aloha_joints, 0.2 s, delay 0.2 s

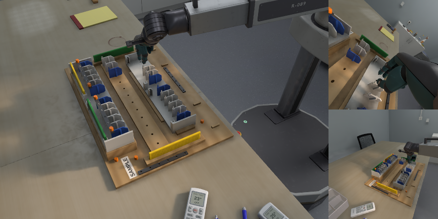R joints 17 83 164 -38 -78 85, 666 -300 100, 0 -2 -100, -9 -100 2, 10, tips 15 35 122, 23 60 122, 6 60 123, -9 31 78, -18 32 70. Torso joints 621. Base. Camera 1000 550 774, -31 -62 -73, -89 46 -1
[0.292, 1.456, 0.164, -0.669, -1.354, 1.480, 0.11, 0.015, 0.035, 0.122, 0.023, 0.060, 0.122, 0.006, 0.060, 0.123, -0.009, 0.031, 0.078, -0.018, 0.032, 0.070, 0.621, 0.000, 0.000, 0.000]

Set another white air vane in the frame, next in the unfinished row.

[0.350, 1.480, 0.253, -0.636, -1.304, 1.361, 0.10, 0.015, 0.035, 0.122, 0.023, 0.060, 0.123, 0.006, 0.060, 0.123, -0.008, 0.031, 0.078, -0.018, 0.032, 0.070, 0.621, 0.000, 0.000, 0.000]
